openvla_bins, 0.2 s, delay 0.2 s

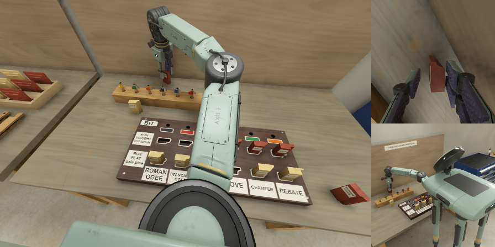R -107 -269 730, -3 50 86, 61 -67 41, 39. Base. Head 9 52. Camera 471, 0 -62 -78

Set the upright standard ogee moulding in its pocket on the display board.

128 128 129 128 128 128 1 128 128 128 128 128
